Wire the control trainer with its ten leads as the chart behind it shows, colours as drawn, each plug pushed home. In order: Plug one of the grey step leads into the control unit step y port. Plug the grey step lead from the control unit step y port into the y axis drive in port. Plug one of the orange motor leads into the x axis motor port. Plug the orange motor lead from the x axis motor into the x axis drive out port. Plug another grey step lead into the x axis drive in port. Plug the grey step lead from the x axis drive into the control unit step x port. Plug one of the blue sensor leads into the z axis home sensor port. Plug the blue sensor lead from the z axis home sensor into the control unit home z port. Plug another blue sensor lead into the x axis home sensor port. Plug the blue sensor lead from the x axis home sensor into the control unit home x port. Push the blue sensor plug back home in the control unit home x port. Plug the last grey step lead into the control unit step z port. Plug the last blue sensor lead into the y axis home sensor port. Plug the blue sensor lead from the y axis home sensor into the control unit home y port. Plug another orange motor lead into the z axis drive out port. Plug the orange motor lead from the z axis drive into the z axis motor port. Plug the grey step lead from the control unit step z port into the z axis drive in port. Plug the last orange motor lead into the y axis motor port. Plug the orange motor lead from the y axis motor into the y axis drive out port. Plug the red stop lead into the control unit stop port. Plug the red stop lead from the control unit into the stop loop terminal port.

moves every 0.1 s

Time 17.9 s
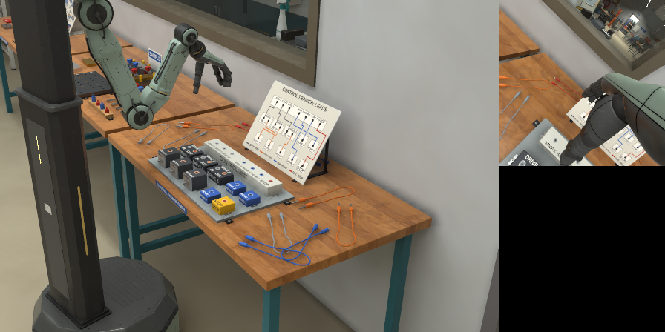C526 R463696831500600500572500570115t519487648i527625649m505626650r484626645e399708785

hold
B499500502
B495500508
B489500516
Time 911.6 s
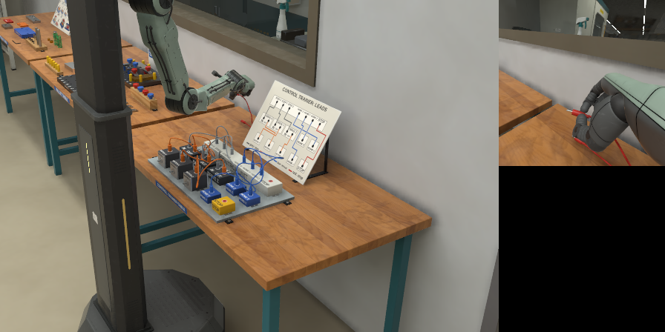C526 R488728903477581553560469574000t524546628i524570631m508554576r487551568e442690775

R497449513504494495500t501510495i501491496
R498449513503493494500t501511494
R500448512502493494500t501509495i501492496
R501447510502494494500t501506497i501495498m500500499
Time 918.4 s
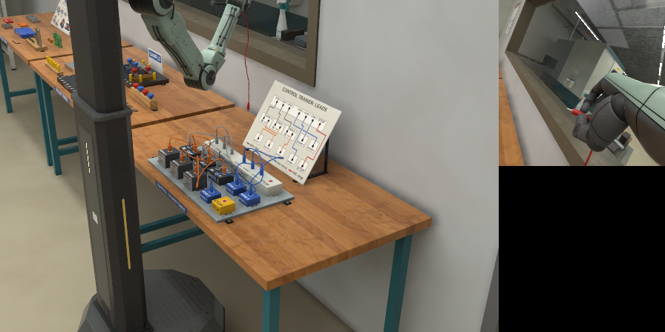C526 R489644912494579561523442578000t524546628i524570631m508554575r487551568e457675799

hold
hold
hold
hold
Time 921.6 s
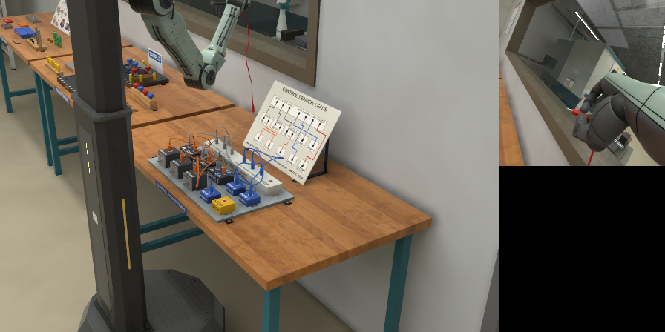C526 R489644912494579561523442578000t524546628i524570631m508554575r487551568e457675799

hold
hold
hold
hold
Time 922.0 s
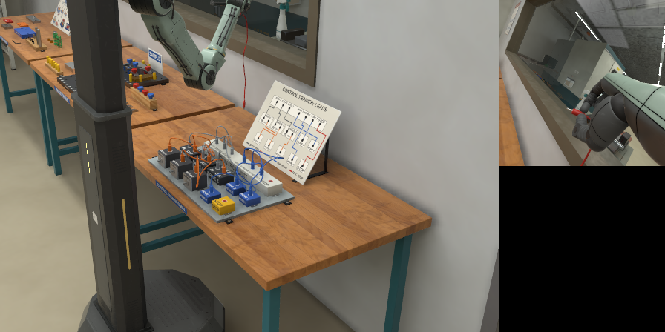C526 R489644912494579561523442578000t524546628i524570631m508554575r487551568e457675799

hold
hold
hold
hold
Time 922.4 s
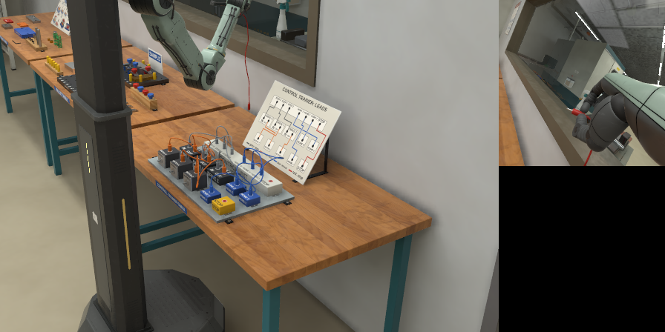C526 R489644912494579561523442578000t524546628i524570631m508554575r487551568e457675799

hold
hold
hold
hold
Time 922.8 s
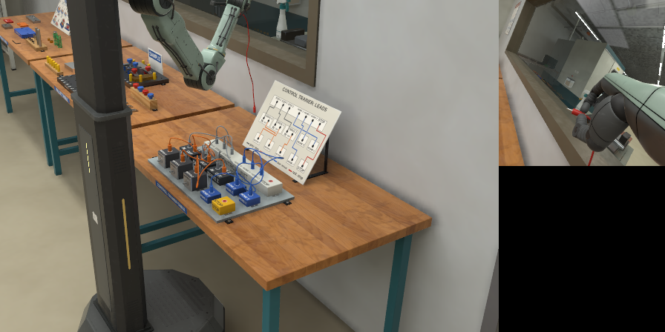C526 R489644912494579561523442578000t524546628i524570631m508554575r487551568e457675799

hold
hold
hold
hold
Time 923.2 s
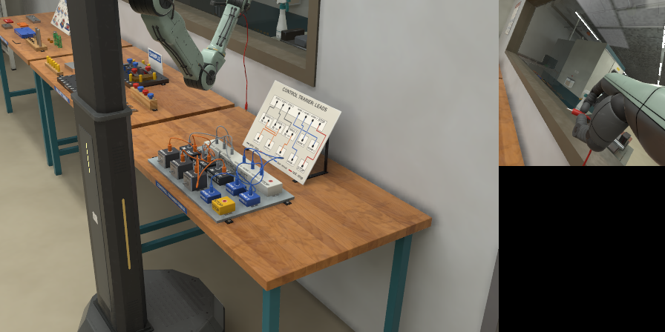C526 R489644912494579561523442578000t524546628i524570631m508554575r487551568e457675799

hold
hold
hold
hold
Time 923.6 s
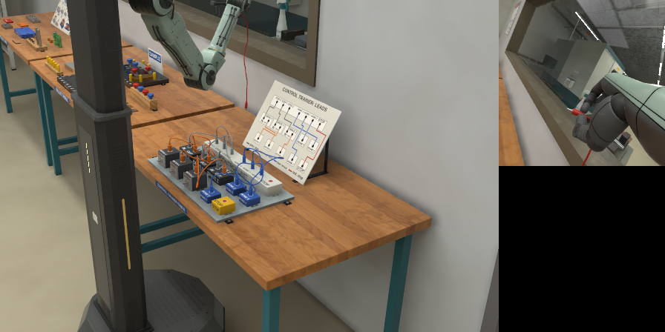C526 R489644912494579561523442578000t524546628i524570631m508554575r487551568e457675799

hold
hold
hold
hold
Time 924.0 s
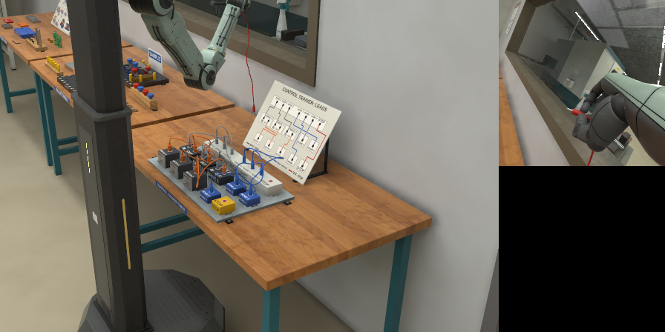C526 R489644912494579561523442578000t524546628i524570631m508554575r487551568e457675799

hold
hold
hold
hold
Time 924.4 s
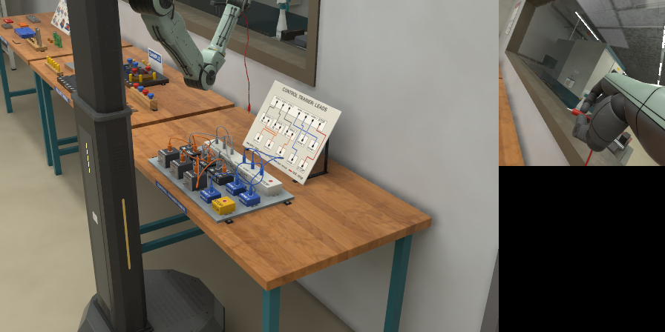C526 R489644912494579561523442578000t524546628i524570631m508554575r487551568e457675799

hold
hold
hold
hold
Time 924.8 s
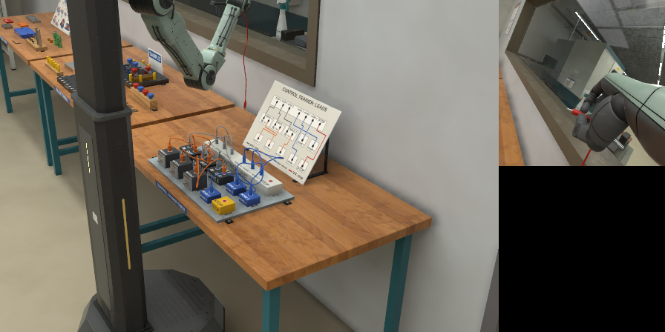C526 R489644912494579561523442578000t524546628i524570631m508554575r487551568e457675799

B494500500
B484500500
B473500500
R496497497 B463500501
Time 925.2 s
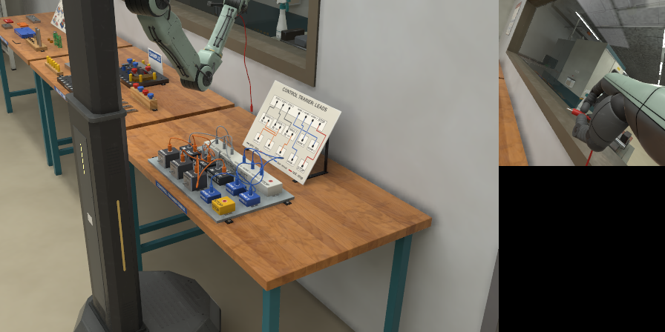C526 R484645909494579560523442578000t524546628i524570631m508554575r487551568e451675795

B454500501
B448500501
B445500500
B444500501
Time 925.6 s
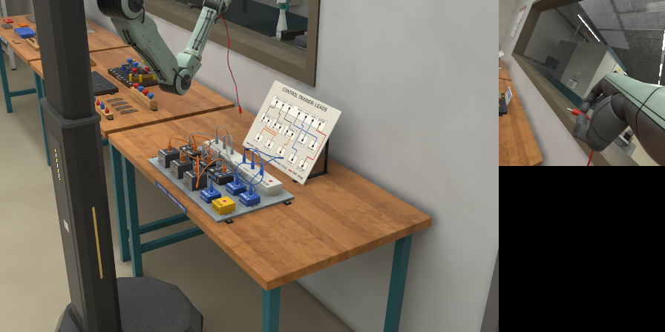C526 R465644897494579561523442578000t524546628i524570631m508554575r487551568e433675784

B444500501
B447500501
B453500500
B461500500
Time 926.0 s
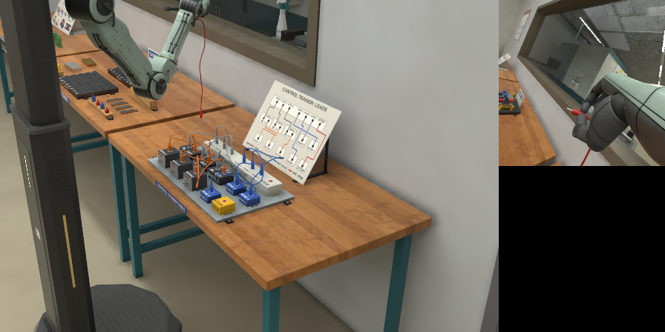C526 R444644884494579561523442578000t524546628i524570631m508554575r487551568e413675771

B471500500
B481500501
hold
hold
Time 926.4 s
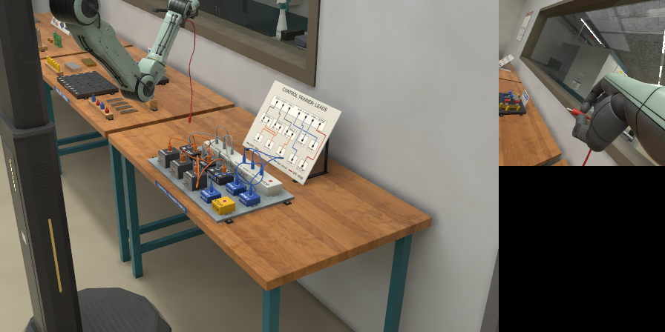C526 R436644880494579561523442578000t524546628i524570631m508554575r487551568e405675766

hold
hold
hold
hold
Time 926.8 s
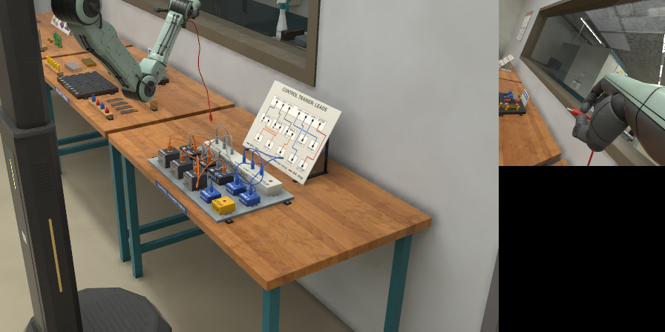C526 R437644880494579561523442578000t524546628i524570631m508554575r487551568e406675767

hold
hold
R501498502t501507496i501495498m500500501
R501493502501500499500t501508496
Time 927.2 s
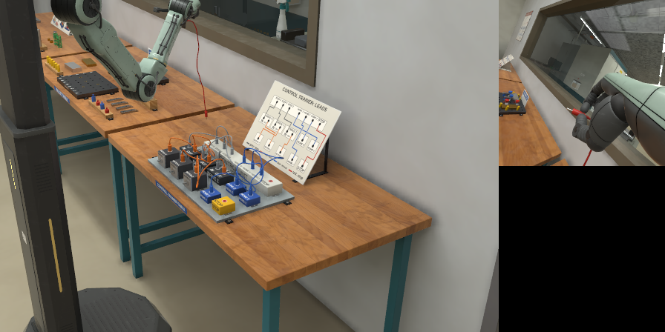C526 R437644881494579561523442578000t524546628i524570631m508554575r487551568e406675767

R500485501502500498500i501494498
R500479500503500498500
R501471499505500497500
R502464497506500496500
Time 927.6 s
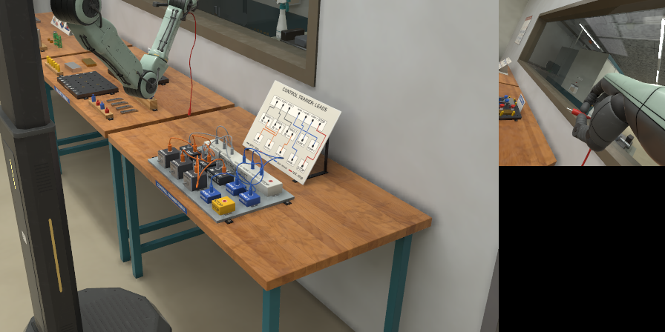C526 R438635881496576565521437575000t524546628i524570631m508554576r487551568e407673769

R504460493506501495500
R507461488506502495500
R513466481506503495500
R518475475505504495500
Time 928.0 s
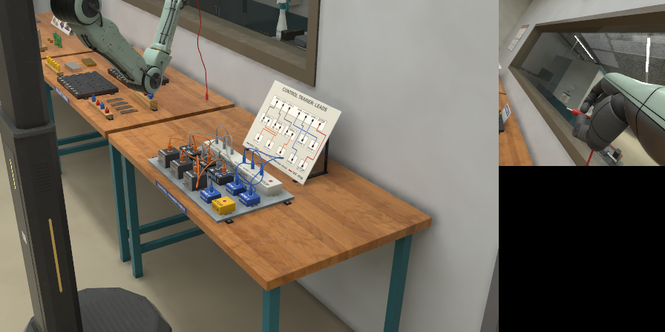C526 R441618876504570571518429569000t524546628i524570631m508554576r487551568e411669771

R523485468504506496500t501509495i501493497
R526493463503507497500
R527497461502508498500
R528499461502508498500t501510494i501492496
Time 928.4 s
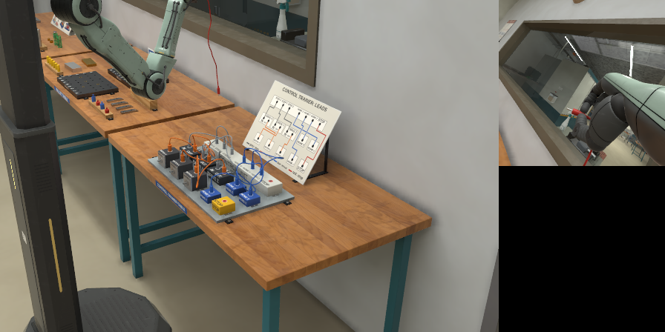C526 R453613861515566574521425563000t524546628i524570631m508554576r487551568e415672764

R529500461501509497500t501512493i502490495
R529500461500509498500t501514492i502489494
R529501461500509498500t502515491i503487493
R531501462499509498500t502516490i503486492
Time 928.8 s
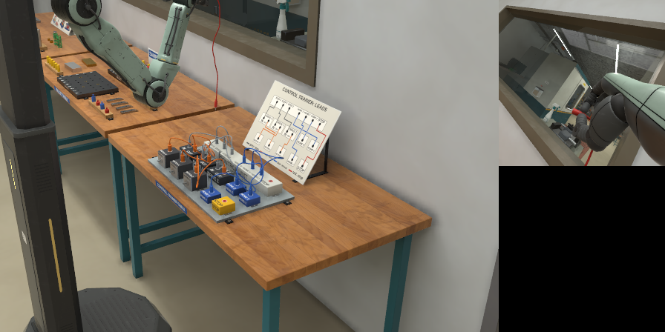C526 R467613843527564572526423558000t524546628i524570631m508554576r487551568e418676755

R532500463499509499500
R532500464499509500500
R533500464498510500500
R533500464498510499500
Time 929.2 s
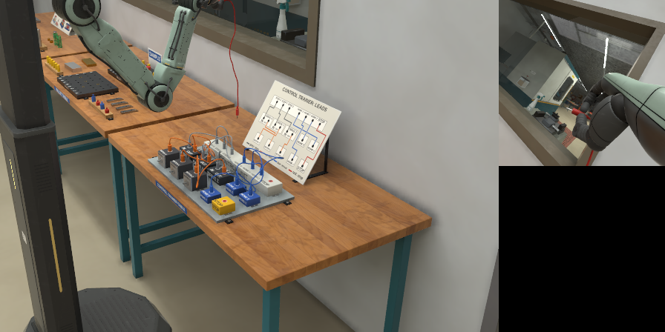C526 R482613827537565567533424555000t524546628i525570631m508554576r487551568e423676748

R532500464498509499500t502515491i502487493
R531500463498509500500t502514492i502488494m500500499
R530499462498510500500t501512493i501489495
R529500461498510500500t501511494i500491495
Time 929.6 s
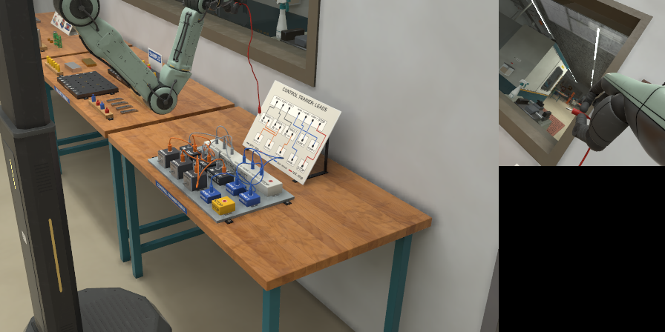C526 R496613810546566559541425552000t525546628i525570631m508554575r487551568e428676741

R528500460498509500500t501512493i501490495
R527500459498509501500t502511494i502491496
R525499459498510501500t501509495i501493497r500501499
R524499458498510500500
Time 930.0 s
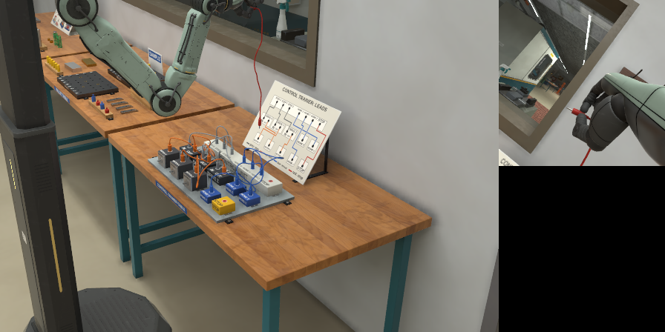C526 R509614792553568551548427548000t524546629i524570631m508554575r487552567e432675734

R523500458498509500500
R523500458498509501500t501508495i501494497
R524500458498509502500
R525500458498509502500r500500501
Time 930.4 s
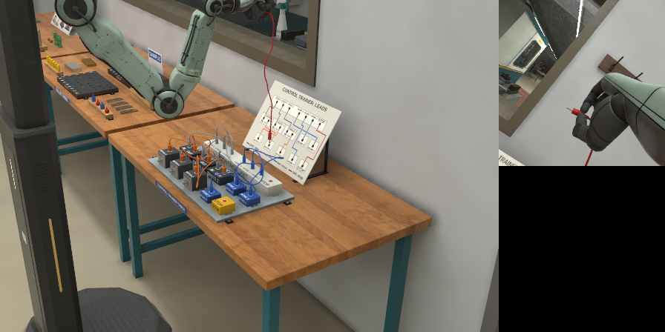C526 R519614773558570541556429543000t524546629i524570631m508554575r487552567e437673726

R525500458498509503500
R525500459498508503500m500500501
R526500460498508504500
R527499460498508504500t501509494i501493496
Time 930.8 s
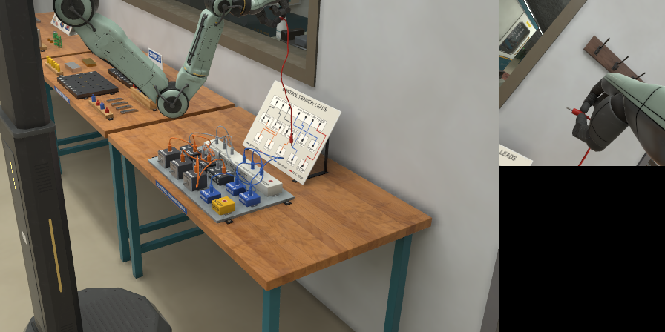C526 R531614754559574532564433537000t524546628i524570631m508554576r487552568e442669718

R527499460498507505500t502511494i502491496
R527500459498507505500t502513493i502489495
R527499459498507506500t502514492i502488494
R527499459499507506500t502515491i503486493
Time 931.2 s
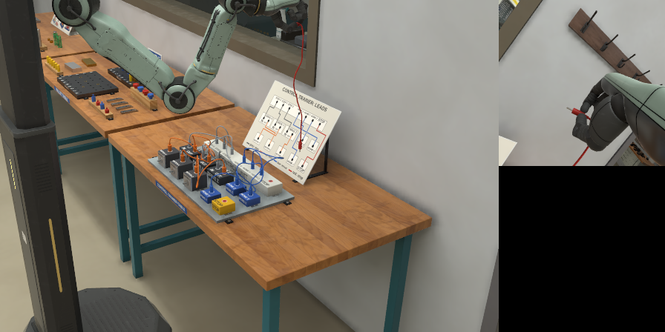C526 R543614736555580525573440532000t524546629i524570631m508554576r487552568e450662710

R527499459499507507500t502516490i503486492
R527500459499507507500
R526499460499506508500
R526500460500506509500
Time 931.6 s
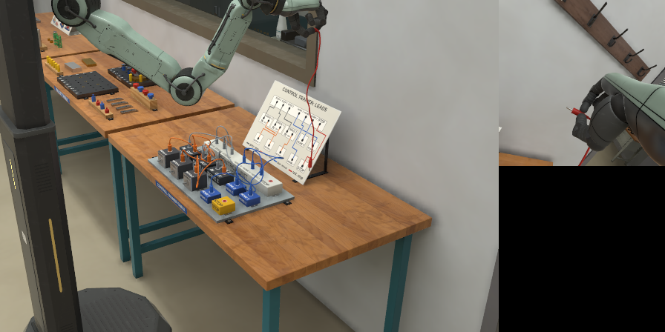C526 R554614720549585519581448526000t525546628i525570631m508554576r487552568e457651702

R526502460501505510500
R524507462501505511500
R521514467501504513500
R517523473501503514500
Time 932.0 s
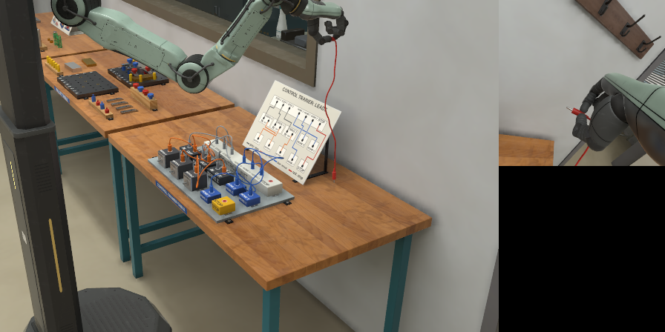C526 R566618701532593518592465519000t524546628i525570631m508554576r487552568e463638694

R512533482502502515500
R508540488503502516500
R504543494503501516500
R501543498503500516500
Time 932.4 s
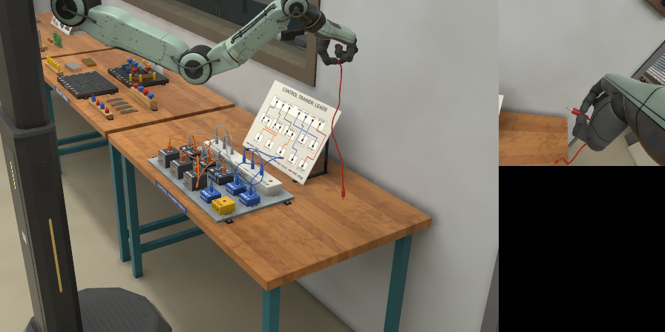C526 R569635695508597521598488516000t524546628i525570631m508554576r487552568e466631691

R500541500503499516500
R499539501503499515500
R497536502502500513500
R494534502502500510500
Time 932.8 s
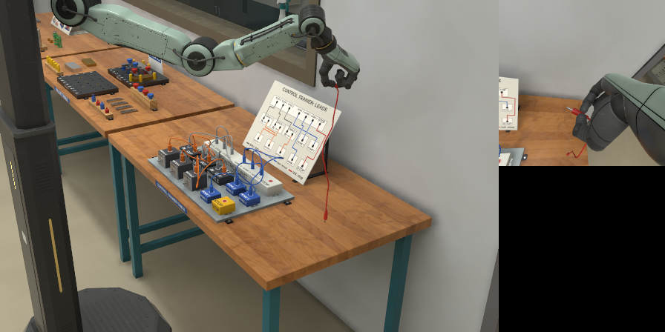C526 R567653695485595526598511517000t524547628i525570631m508554576r487552568e468625690

R490530503501500505500
R487525504t502515491i501487493
R484519505498499497500t502513492i501489494m500500499r500500499
R482514506497499493500t502509495i501493497
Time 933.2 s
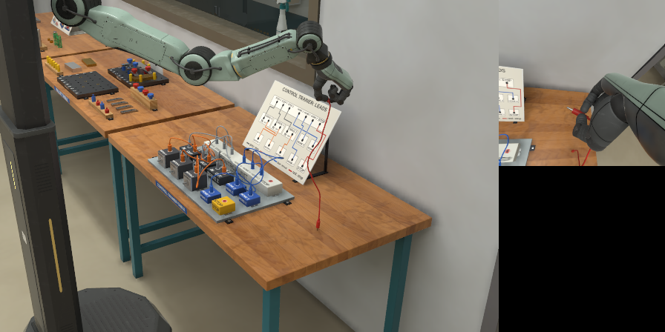C526 R562664697482595526598513517000t524546628i524570631m508554576r487552567e464635692

R478514507498499492500t502510494
R474515508498499492500t502511493i502491495
R471519509498499493500t502513492i502489494
R467524511498499495500t502515491i502488494
